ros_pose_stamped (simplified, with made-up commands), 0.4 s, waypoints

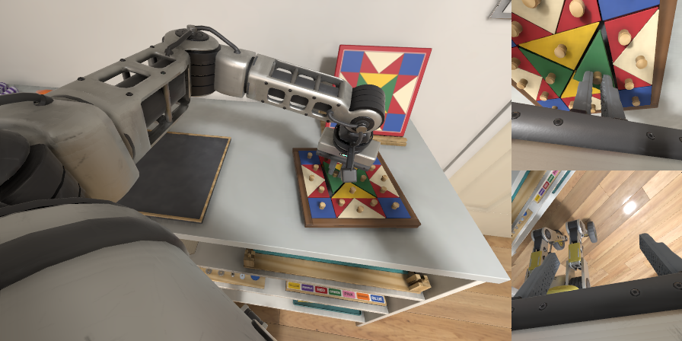R 274 -296 1059, 0 0 -100, 0 -100 0, 110. L 506 116 853, 25 5 -97, -18 98 0, 12. Base. Head 39 47. Camera 102 50 1242, 53 43 -74, 63 -78 0
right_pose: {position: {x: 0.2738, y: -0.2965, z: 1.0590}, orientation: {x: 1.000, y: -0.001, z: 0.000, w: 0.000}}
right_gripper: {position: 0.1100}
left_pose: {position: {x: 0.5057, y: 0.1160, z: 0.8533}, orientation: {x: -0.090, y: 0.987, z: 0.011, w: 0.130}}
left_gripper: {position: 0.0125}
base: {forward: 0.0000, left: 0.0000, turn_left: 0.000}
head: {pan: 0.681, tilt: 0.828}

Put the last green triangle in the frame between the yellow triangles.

right_pose: {position: {x: 0.2739, y: -0.2963, z: 1.0591}, orientation: {x: 1.000, y: -0.001, z: 0.000, w: 0.000}}
left_pose: {position: {x: 0.5056, y: 0.1157, z: 0.8397}, orientation: {x: -0.089, y: 0.987, z: 0.011, w: 0.130}}
left_gripper: {position: 0.0005}
base: {forward: -0.0002, left: 0.0000, turn_left: 0.000}
head: {pan: 0.680, tilt: 0.828}
